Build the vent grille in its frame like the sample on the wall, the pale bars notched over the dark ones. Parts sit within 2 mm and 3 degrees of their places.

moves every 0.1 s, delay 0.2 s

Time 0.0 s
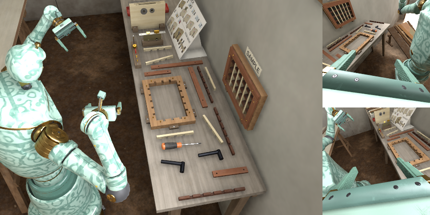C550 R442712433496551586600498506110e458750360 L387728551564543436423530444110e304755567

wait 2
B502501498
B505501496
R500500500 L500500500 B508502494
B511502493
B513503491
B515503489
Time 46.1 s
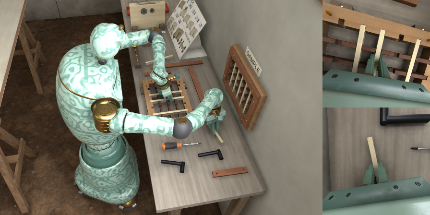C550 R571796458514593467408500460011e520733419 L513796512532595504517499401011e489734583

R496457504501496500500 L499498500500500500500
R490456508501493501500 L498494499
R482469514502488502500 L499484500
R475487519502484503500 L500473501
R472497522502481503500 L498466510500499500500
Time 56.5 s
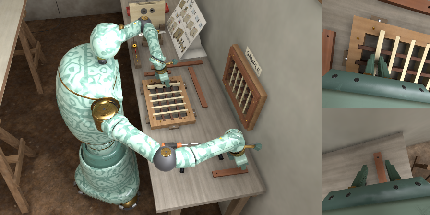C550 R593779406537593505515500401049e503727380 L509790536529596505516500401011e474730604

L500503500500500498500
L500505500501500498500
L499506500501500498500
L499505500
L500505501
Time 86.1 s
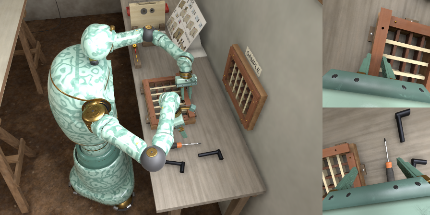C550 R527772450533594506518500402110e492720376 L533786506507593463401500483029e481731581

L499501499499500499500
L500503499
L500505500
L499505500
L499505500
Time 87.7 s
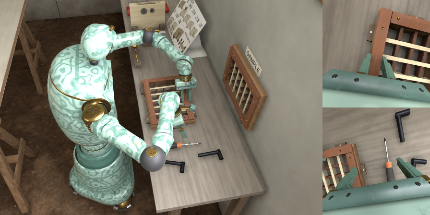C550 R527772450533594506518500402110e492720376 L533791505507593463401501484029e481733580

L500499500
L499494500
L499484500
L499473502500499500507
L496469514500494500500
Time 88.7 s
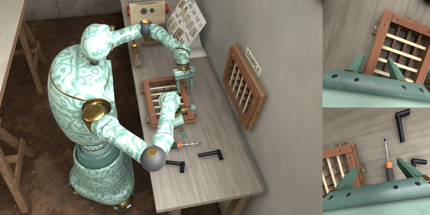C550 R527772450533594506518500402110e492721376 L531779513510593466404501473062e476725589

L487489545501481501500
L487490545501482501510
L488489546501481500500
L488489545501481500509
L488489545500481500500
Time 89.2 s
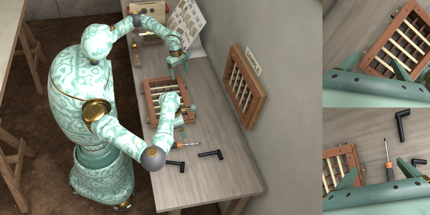C550 R527772450533594506518500402110e492721376 L525772540520595474421500439090e461722605

L488489544500482500508
L488490542500483500500
L490490537499485499503
L492493529499488499500
L495495520500491499500
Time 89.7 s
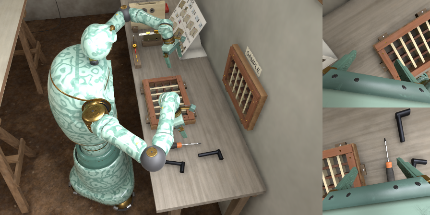C550 R527772450533594506518500402110e492721376 L519767563528594482446500416107e445721616

L497498510
L499499503
hold
hold
hold
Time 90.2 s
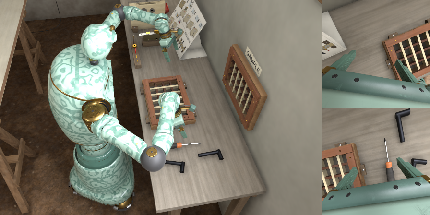C550 R527772450533594506518500402110e492721376 L517764572531594485457500410110e438721619

hold
hold
hold
hold
hold
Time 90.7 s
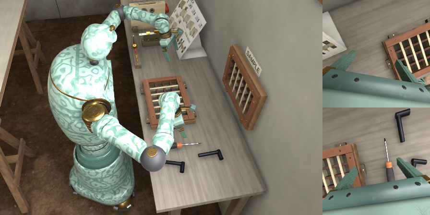C550 R527772450533594506518500402110e492721376 L517764572531594485457500410110e438721619

hold
hold
hold
hold
hold
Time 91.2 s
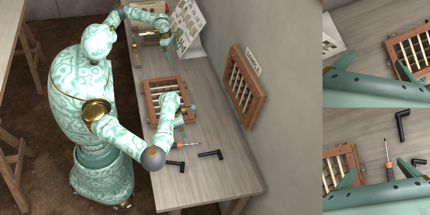C550 R527772450533594506518500402110e492721376 L517764572531594485457500410110e438721619

done
